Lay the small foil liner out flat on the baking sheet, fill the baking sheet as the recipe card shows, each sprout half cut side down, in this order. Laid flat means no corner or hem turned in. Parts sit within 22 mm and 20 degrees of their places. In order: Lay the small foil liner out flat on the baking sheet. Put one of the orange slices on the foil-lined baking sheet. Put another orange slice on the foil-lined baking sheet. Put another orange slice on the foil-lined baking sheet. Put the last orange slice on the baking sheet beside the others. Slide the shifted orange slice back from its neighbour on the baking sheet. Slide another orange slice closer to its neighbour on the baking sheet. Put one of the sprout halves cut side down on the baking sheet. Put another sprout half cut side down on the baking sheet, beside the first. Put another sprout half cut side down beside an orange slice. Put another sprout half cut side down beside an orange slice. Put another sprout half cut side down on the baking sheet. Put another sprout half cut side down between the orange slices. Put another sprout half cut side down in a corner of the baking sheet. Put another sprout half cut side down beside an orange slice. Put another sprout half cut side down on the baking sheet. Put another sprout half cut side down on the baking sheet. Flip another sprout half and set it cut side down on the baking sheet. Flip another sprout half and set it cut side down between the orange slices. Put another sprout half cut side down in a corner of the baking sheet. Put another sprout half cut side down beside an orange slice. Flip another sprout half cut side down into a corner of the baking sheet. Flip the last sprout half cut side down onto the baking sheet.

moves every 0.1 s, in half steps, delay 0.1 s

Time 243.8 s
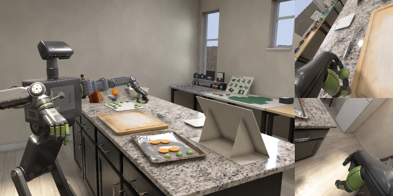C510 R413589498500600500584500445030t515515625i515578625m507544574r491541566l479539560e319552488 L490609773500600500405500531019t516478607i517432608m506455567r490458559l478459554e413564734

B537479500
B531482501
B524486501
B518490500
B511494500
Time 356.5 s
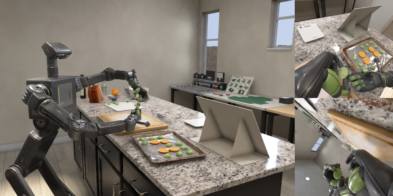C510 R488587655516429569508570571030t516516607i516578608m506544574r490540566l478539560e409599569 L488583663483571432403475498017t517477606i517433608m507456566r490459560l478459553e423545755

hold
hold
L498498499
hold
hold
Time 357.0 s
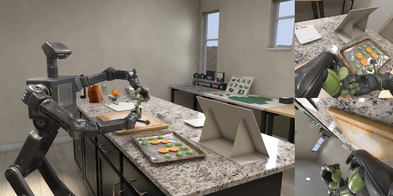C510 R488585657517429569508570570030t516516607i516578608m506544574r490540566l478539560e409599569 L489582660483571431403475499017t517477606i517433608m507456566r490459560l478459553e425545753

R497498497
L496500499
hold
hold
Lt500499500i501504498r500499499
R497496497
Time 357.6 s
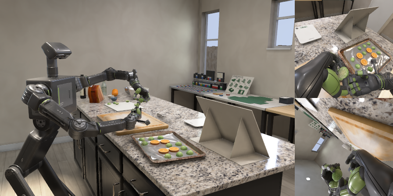C510 R488585656517429569508570570030t516516607i516578608m506544574r490540566l478539560e409599569 L489583660483571431403475499017t517477606i517433608m507456566r490459560l478459553e425545753

R499486502
R504468515
R507460525
R505462526
R501476518
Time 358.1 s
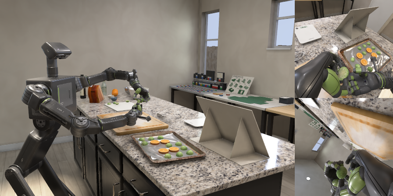C510 R490579660517429569508570571030t516516607i516578608m506544574r490540566l478539560e412596571 L489583660483571431403475499017t517477607i518434608m507456566r490458559l478459553e425545753

hold
R498496499 L497496497
Rt500505500i500494500
Rt501512499i501488500
Ri501488500
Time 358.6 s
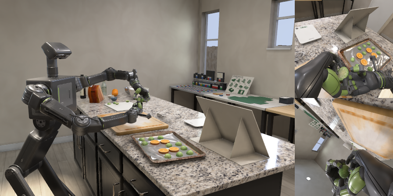C510 R490577662517429569508570571027t516518607i516575608m506544574r490540566l478539560e413594572 L489583659483571431403475499017t517477607i518434608m507456566r490458559l478459553e425545753

Rt501509500i501488500
Rt500501500i500498499
Rt500498499i501496497m500500498r500500498l501500498
Rm500500497r500500497
Rt500502498i501494498m500500497l501500497
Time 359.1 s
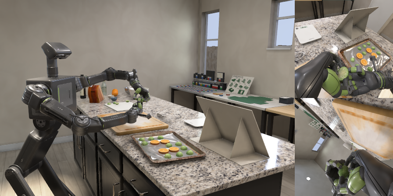C510 R490577662517429569508570571019t517522607i517569608m506544573r491540565l479539559e413595572 L489582659483571431403476499017t517477607i518434608m507456566r490458559l478459553e425545753

Rm500500497r500500497l500500497
Rm500500497r500500497
Rt500502499i501494498m500500497l500500498
Rm500500497r499501497l500501498
Rm500500497
hold
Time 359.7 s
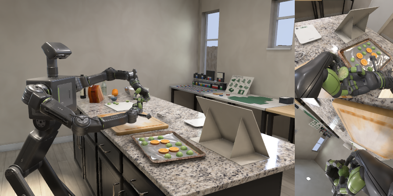C510 R490577662517429569508570571018t517523606i517569609m506544568r490540561l479539555e413595572 L489582660483571431403475498017t517477607i518434608m507456566r490458559l478459553e425545753

R496496499
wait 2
Lt500499499i500502499
Lt501500500i500501500
Lt500502500i500498500
R498496499 Lt499505501i500496500
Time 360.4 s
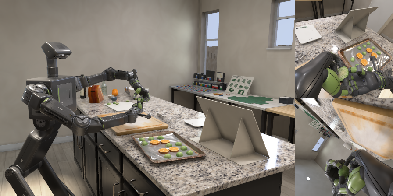C510 R490577662517429569508570571018t517523606i517569609m506544566r490541559l478540554e413595572 L489582660483571431403475498017t518477607i517434608m507456566r490458559l478459553e425545753

Lt497509501i499489500m500500502r500500502l500500502
Lt498507500m500500505r500500503l500500503
Lt499502499m500500506r500499503
Li499498500m500500505r500500502
R494506487 L498494501t500498499r500500502l500500502
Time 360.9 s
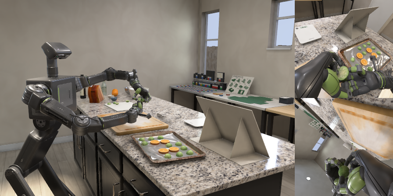C510 R490577662517429569508570571018t517523607i517569609m506544566r490541559l478540554e413594572 L489583660483571431403475498030t516485607i517423608m507456572r490458562l478459556e425545753

R490522472e491506484 L499490504m500500502
R487530441495498497500 L499484511r500500502
R484528407486496494500 L501478516t500501500l500500501
R483516382470492490500 L497478526t500501500r500501501
R485498373452488485500 L491478534r500501501
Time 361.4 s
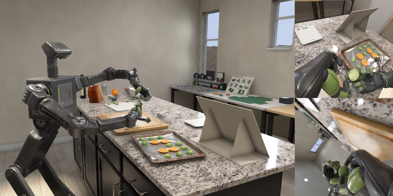C510 R488583650515432572509574567018t517523607i517569609m506544566r490541559l478540554e409595564 L490580662483571431403475498029t516483607i516422608m507456574r490458564l478459558e424545754

R487488381442484479500 L482484538503502497500l501501501
R487488389438484478500t499501499r500501499 L475494544509504495500r500501501
R486504413436484479500 L472504539517508493500
R480528445436484479500 L471508529522510490500l500501501
R484548471436484479500 L473510520526512488500
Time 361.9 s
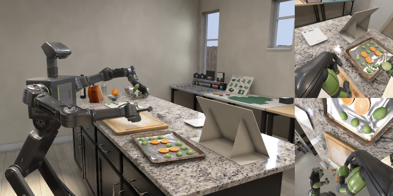C510 R484586620494482598520596519019t517523607i517568608m506544566r490542559l478540554e408571544 L484578674484577439402480500030t516484607i516422608m507456574r490460566l479460559e416546761

R496558485438484478500e513448511 L476510517526512488500
R512550478438484478500 L477510515526512488500
R527534455438486478500 L477510515526512488500
R532518437436486479500 L475510515528512488500
R532508431436486479500 L475510513526512488500
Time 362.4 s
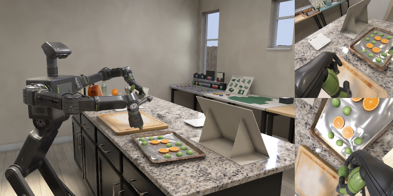C510 R486601613483536592538588473019t517523607i517568608m506544566r490542559l478540554e411560548 L479582679487590458401489507030t516484607i516422608m507456574r490460566l478461560e414546762

R534504428438484478500 L475510513526512488500e496490499
R536504428438484478500 L477510513526510488500
R535504426438486478500 L477510513524510489500
R536502423437486476500 L477510513523510492500
R539508418438486478500 L480510512519508493500
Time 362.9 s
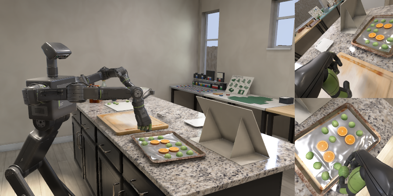C510 R496604592485583553559551437019t517523607i517568608m506544566r490542559l478540554e415549556 L473586684494598482401497516030t516484607i516422608m507456574r490460566l478461560e412545763

R542514413438486478500 L482508509517508493500
R537530419447488482500 L482508509513506494500
R528552436461490486500 L483506507511504495500
R516562460476494490500 L485506506510504497500
R506554484 L487504506508504498500
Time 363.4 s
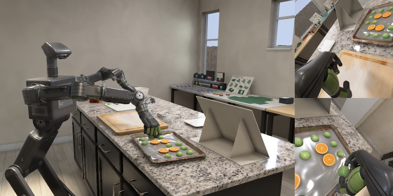C510 R507612568498600505572505430019t517523607i517568608m506544566r490542559l478540554e417549560 L469589688499600497402500522030t516484607i516422608m507456574r490460566l478461560e411546764

R499536496498500499500 L491502505
R496514501
hold
hold
hold
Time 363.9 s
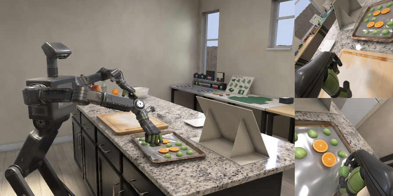C510 R509620566500600500572500431019t517523607i517568608m506544566r490542559l478540554e418553562 L468589689500600500403500524030t516484607i516422608m507456574r490460566l478461560e410546765

hold
hold
R496500499
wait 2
R498498499
hold
R498500499
R499510496
